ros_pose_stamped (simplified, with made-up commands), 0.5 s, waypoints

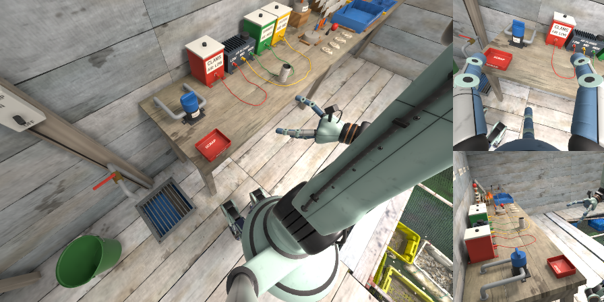R 211 -179 220, 84 37 -39, 26 -92 -30, 142, tips 0 -82 147, 71 41 147, -71 41 147. Base. Camera 30 180 644, 40 -22 -89, -48 -88 0
pose: {position: {x: 0.2114, y: -0.1791, z: 0.2201}, orientation: {x: -0.834, y: -0.033, z: -0.513, w: 0.200}}
gripper: {position: 0.1421}
thumb: {thumb_x: 0.0000, thumb_y: -0.0818, thumb_z: 0.1467}
index: {index_x: 0.0707, index_y: 0.0407, index_z: 0.1467}
middle: {middle_x: -0.0707, middle_y: 0.0407, middle_z: 0.1467}
base: {forward: 0.0000, left: 0.0000, turn_left: 0.000}

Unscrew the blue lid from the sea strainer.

pose: {position: {x: 0.2118, y: -0.1796, z: 0.2199}, orientation: {x: -0.834, y: -0.033, z: -0.513, w: 0.201}}
base: {forward: 0.0599, left: -0.0773, turn_left: 0.076}
